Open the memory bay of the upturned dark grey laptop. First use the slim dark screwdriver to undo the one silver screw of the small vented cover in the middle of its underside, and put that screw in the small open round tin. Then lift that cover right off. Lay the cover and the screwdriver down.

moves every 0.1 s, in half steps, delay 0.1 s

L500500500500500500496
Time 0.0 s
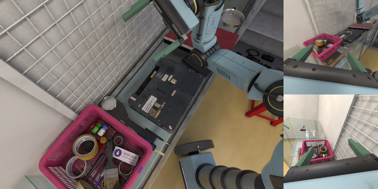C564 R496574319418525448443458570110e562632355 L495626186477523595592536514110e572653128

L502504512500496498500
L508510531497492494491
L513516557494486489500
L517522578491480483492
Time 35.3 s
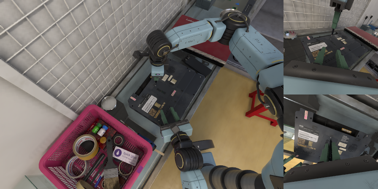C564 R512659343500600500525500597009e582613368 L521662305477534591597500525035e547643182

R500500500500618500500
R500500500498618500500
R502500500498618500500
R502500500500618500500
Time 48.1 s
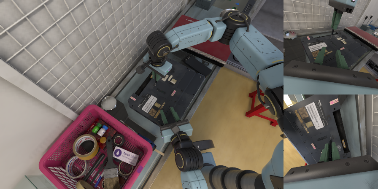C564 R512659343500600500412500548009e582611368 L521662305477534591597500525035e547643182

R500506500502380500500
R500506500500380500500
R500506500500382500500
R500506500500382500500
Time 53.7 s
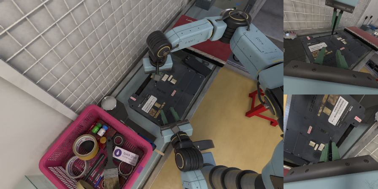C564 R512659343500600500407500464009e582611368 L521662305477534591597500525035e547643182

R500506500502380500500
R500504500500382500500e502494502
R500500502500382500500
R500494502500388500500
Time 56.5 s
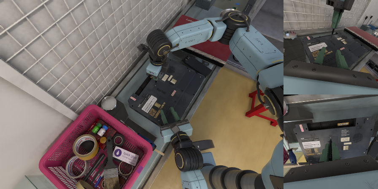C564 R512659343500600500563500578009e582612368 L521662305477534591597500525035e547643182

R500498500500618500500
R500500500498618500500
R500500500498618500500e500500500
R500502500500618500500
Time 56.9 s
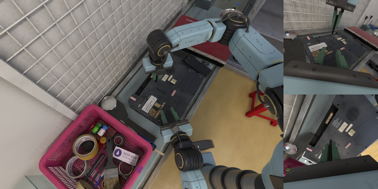C564 R512658344500600500600500502009e582613368 L521662305477534591597500525035e547643182

R500504500500602500500
R500506500500522500500
R500508500500434500500
R500506500500392500500
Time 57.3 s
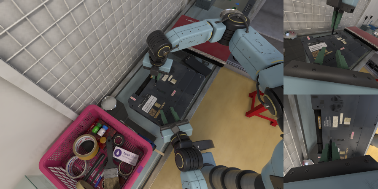C564 R512659344500600500599500483009e582613367 L521662305477534591597500525035e547643182

R500506500500382500500
R500506500500382500500
R500504500502382500500e500490502
R500504500502380500500
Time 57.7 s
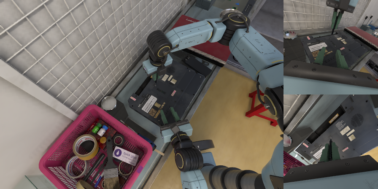C564 R511659343499600500577501563009e582613368 L521662305477534591597500525035e547643182

R500506500502380498500
R500506500500380498500
R500504500500382500500
R502504500500382500500
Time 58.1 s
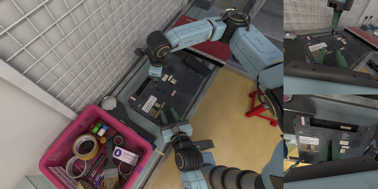C564 R511659343500600500501500600009e582612368 L521662305477534591597500525035e547643182

R500504500500380500500
R500504500502380500500
R500504500502382500500e498492500
R502504500500382500500
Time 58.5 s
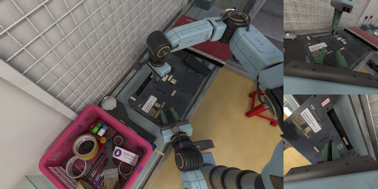C564 R511659343500600500425500566009e582611368 L521662305477534591597500525035e547643182

R502504500500380500500
R502504500502380500500
R500504500502382498500
R500504502502380498500
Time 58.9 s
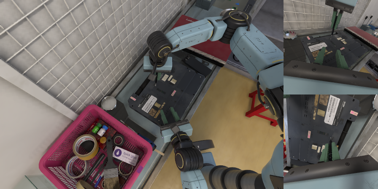C564 R512659343500600500401500485009e582611368 L521662305477534591597500525035e547643182

R500504502500380500500e500496500
R502504502500382500500
R502504500500382500500
R502498500502382500500
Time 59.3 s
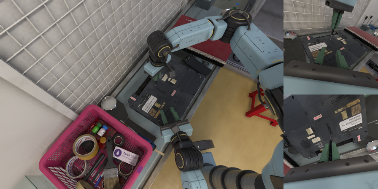C564 R512659343500600500447500415009e582611368 L521662305477534591597500525035e547643182

R500494500502388498500
R500494502500430500500
R500496500500474500500
hold
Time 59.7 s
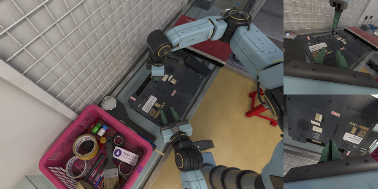C564 R512658343500600500498500400009e582611368 L521662305477534591597500525035e547643182

hold
R502490502498514500500
R502480502498530502500
R498472500495546505500
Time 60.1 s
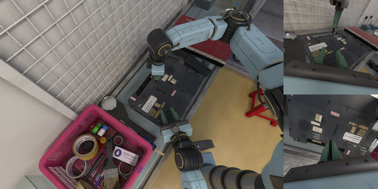C564 R512656343499600499487499401009e583611368 L521662305477534591597500525035e547643182

R491470498493558507500
R483480495490562510500e506502501
R472492491488562512500
R466500490484562513500
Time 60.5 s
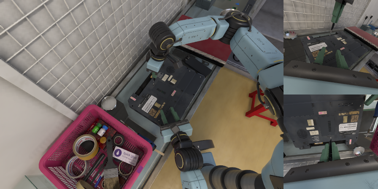C564 R509652342491599495447491416009e583612368 L521662305477534591597500525035e547643182

R461502487482562514500
R459504487482562514500
R459504487482562514500
R459506487480562512500
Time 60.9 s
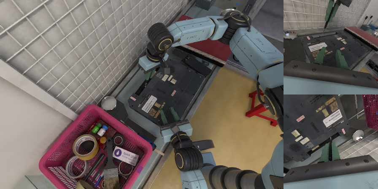C564 R500653340478597490417476450009e582613368 L521662305477534591597500525035e547643182

R459506487478560510500
R461506487474560511500
R461508487472560511500
R461508487471558509500
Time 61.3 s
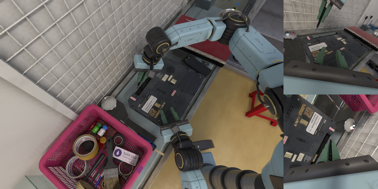C564 R491655337465592485407464497009e582613367 L521662305477534591597500525035e547643182

R459506487469556508500e494490501
R459506485467556508500
R461508485465556507500
R461508485463554507500
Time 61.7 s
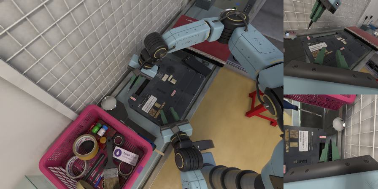C564 R483656334453586481417464543009e580611368 L521662305477534591597500525035e547643182

R459510485460552505500
R459510485458550504500
R457510486458550504500
R456512484458550506500
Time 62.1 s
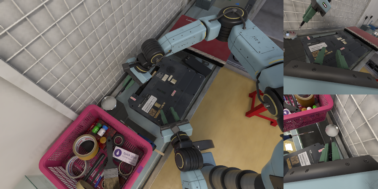C564 R474659331442578477442480579009e576604367 L520662305477534591597500525035e547643182

R453516486460548505500e446400484
R455528486468536504500
R458542481480520502500
R466540484490508500500
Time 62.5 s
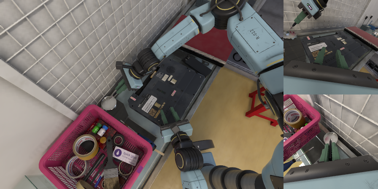C564 R464664328433571477466499594009e562588362 L521662305477534591597500525035e547643182

R477530488
R489516496
hold
R500500500
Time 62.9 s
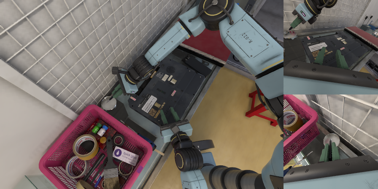C564 R461669327433571476467500594009e556587359 L521662305477534591597500525035e547643182

hold
hold
R493504495
R484508493
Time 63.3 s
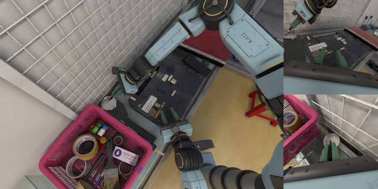C564 R461669326433571476467500594009e555587359 L521662305477534591597500525035e547643182

R480508492
R482506493
R485502495
R487500496
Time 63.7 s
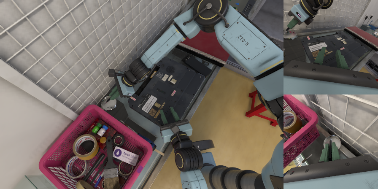C564 R457670325433571476467500594009e550586356 L521662305477534591597500525035e547643182

R489500496
R491500498
R491498498
R491500498
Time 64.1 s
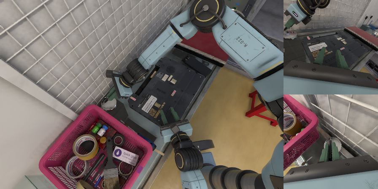C564 R455670324433571476467500594009e548585353 L521662305477534591597500525035e547643182

R491498496
R493500497
R496500499
hold
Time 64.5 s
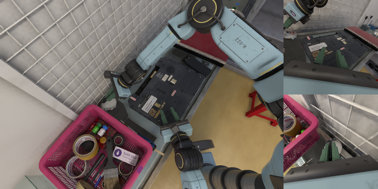C564 R453670324433571476467500594009e546584352 L521662305477534591597500525035e547643182

hold
R500502500
R502504502
R505504503
R509502502
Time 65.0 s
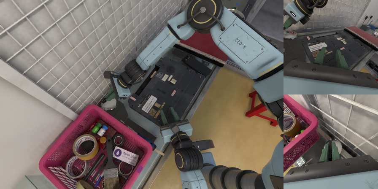C564 R453671324433571476467500594009e546585352 L521662305477534591597500525035e547643182

R509500502
R509500502
R509500502
R509502502
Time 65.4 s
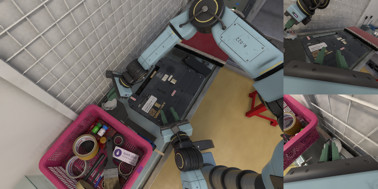C564 R455671324433571476467500594009e549586354 L521662305477534591597500525035e547643182

R506500501
R502500502
hold
hold
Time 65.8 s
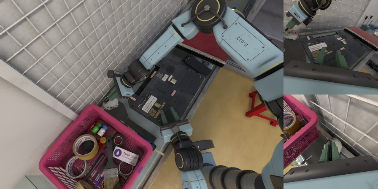C564 R456671325433571476467500594009e550587355 L521662305477534591597500525035e547643182

R507480503e509484502
R516460507e522470508
R536456518497500494500e555488530
R556464528492500489500e587532553
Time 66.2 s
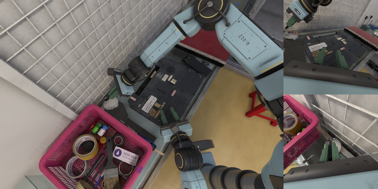C564 R458665326433571476467500594009e555583358 L521662305477534591597500525035e547643182

R567472530490498488500
R562478525490498488500
R557482520490498488500e586634527
R557484524489498486500e571634507 L500500498500498500503
